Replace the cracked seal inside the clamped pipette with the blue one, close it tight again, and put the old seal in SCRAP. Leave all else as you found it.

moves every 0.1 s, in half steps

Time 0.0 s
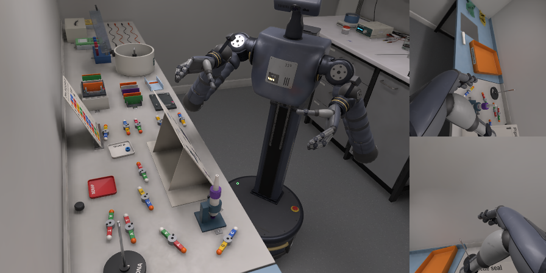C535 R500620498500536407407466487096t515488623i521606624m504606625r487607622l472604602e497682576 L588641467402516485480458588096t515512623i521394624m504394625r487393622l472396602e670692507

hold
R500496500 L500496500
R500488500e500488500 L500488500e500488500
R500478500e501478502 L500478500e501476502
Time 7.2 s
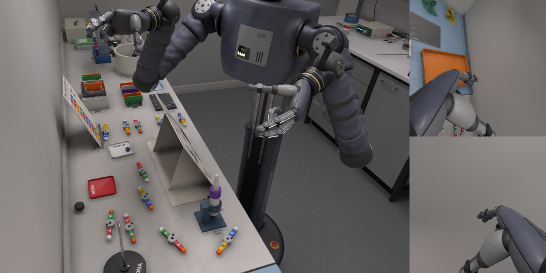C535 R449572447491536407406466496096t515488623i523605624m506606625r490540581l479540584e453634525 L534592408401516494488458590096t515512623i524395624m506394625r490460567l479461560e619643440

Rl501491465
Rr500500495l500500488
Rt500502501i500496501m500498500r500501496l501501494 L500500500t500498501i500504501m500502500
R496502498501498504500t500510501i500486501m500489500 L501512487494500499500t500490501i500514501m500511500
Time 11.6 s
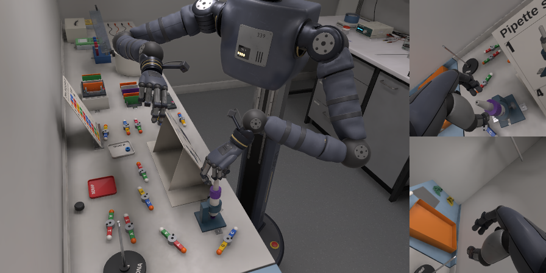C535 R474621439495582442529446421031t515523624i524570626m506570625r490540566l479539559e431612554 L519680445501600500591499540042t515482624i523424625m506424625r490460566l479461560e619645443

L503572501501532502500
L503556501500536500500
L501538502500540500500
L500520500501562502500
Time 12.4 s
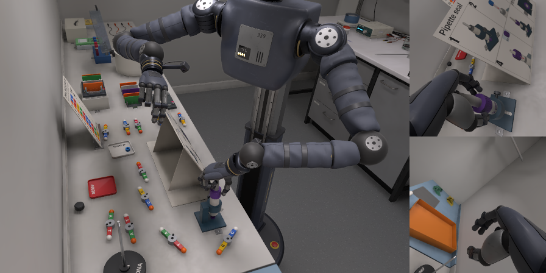C535 R474621439495582442529446421031t515523624i524570626m506570625r490540566l479539559e431612554 L519691445500600499585500447042t515482624i523424625m506424625r490460566l479461560e617628426

L501498497500596500500
L499498503502598499500
L499498503502600499500
L499498503502602499500
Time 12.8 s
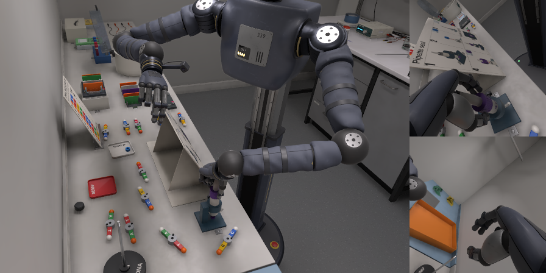C535 R474621439495582442529446421031t515523624i524570626m506570625r490540566l479539559e431612554 L519691445500600500527500404042t515482624i523424625m506424625r490460566l479461560e601625421

L499498503500602500500
L500498500500602500500e405486501
L500498500499602498500
L500498500499604498500
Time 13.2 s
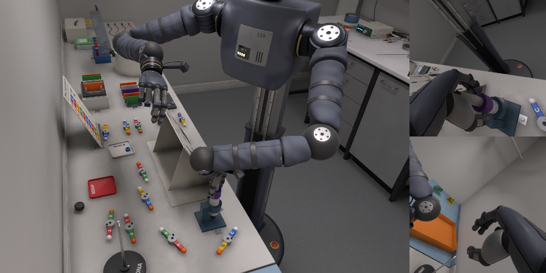C535 R473621439495582443529446421031t515523624i524570626m506570625r490540566l479539559e431612554 L519691445500600501454500411042t515482624i523424625m506424625r490460566l479461560e582622421

L501500502497604499500
L500500500497602499500e431478512
L500500500499602498500e433464508
L500498500500602500500e443458504
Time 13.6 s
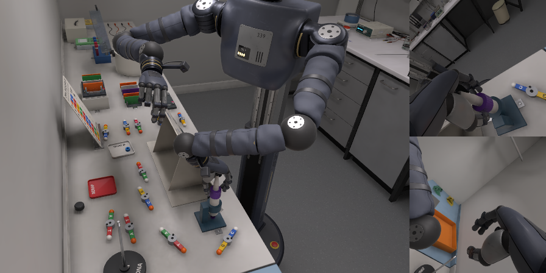C535 R473621439495582442529446421031t515523624i524570626m506570625r490540566l479539559e431612554 L519691445500600500405500468042t515482624i523424625m506424625r490460566l479461560e566618424

L500498500500600500500
L500500500499574498500
L500500500499534498500
hold
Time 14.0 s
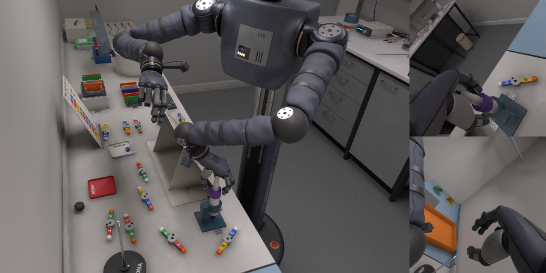C535 R473621439495582442529446421031t515523624i524570626m506570625r490540566l479539559e431612554 L519691445500600500401500512042t515482624i523424625m506424625r490460566l479461560e560613425

hold
Lt500494500i500505500m500505500
L501500502501498502500t500487500i500512500m500512500
L501500502501496502500t500488500i500512500m500512500
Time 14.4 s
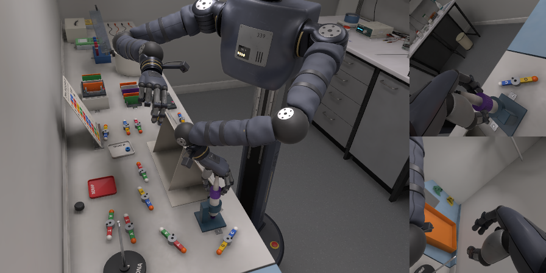C535 R473621439495582442529446421031t515523624i524570626m506570625r490540566l479539559e431612554 L519691445500600500401500511031t515477625i524430626m506430626r490460566l479461560e560613424

L500502500500496500500t500491498i500503499m500504498r500500499l500500499
L500502500500496500500t502475492i498509497m500509495r500500498l500500498
L500502500500494500500t504461483i498516494m499516492r500500497l500500497
L502502499500486500500t505460482i498519494m499518492r500500497l501500497
